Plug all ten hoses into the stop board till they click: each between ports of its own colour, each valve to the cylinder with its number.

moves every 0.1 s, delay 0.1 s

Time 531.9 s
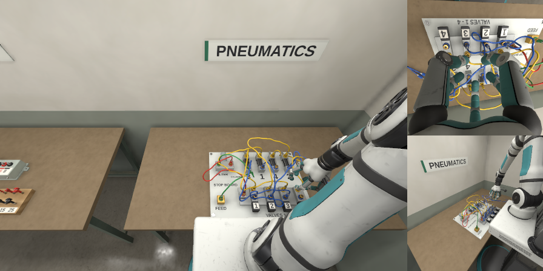C550 R610671332482598501445490583050t500467647i531490647m519526647r480527647l469490647e573533284

R505492501
hold
R500500500500500500500
hold
R501499500500501500500t500502500i498501500m499498500r501498500l502501500
R510500502499505500500t500506500i495502500m497495500r503495500l505502500
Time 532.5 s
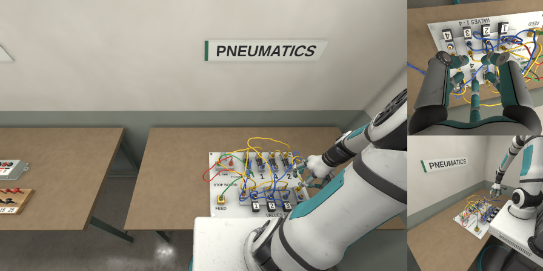C550 R612668332483598500450491586049t500467647i531490647m519526647r481527647l469490647e572533283

R521502505498512500500t500509500i492503500m495493500r505493500l508503500
R536503510497523499500t500511500i490503500m493491500r507491500l511503500
R548504514495534499500t500504499i494502498m496495498r504495498l506502498
R551504514495540499500t500517491i476507486m485480486r515480486l524507486
R548504513495543499500t500502500i498501500m499498500r501498500l502501500
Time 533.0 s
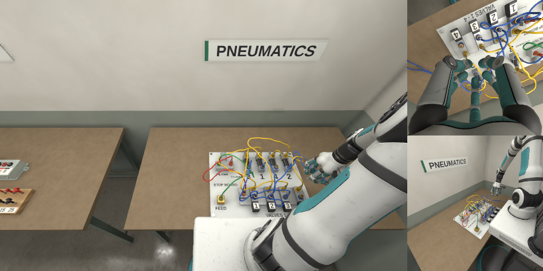C550 R627669337483599500482497598029t500478647i522493647m513518647r487518647l478493647e582537288

R544503512495544499500t500501502i500500503m500501503r500500503l500500503
R541503511495544499500t500496502i505499503m502503503r498503503l496499503
R540503511495544499500t500516491i479507486m487482486r513482486l521507486
R539503511495544500500t500500501i501500501m501501501r500501501l499500501
R538503511495544500500
